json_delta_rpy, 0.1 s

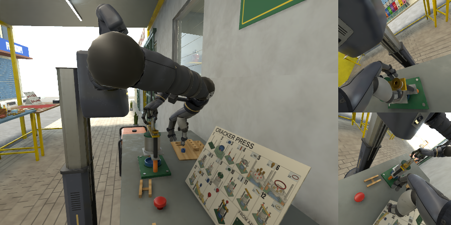R 319 -266 252, 0 0 -100, -39 92 0, 43, tips 14 18 124, 24 76 126, 6 76 125, -10 40 66, -21 39 60. L 252 117 237, 0 1 -100, 93 38 0, 35, tips 15 -22 124, 24 -72 125, 6 -71 125, -10 -40 66, -21 -39 59. Base. Camera 162 -871 466, 20 97 -17, 98 -20 1

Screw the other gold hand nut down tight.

{"right": {"grip": 0.45}, "left": {"rotation": {"roll": 0.1, "pitch": 0.1, "yaw": 10.8}, "grip": 0.28, "thumb": {"thumb_x": 0.0, "thumb_y": -1.6, "thumb_z": 0.0}, "index": {"index_x": 0.0, "index_y": 1.9, "index_z": 0.0}, "middle": {"middle_x": 0.0, "middle_y": 1.8, "middle_z": -0.3}}}
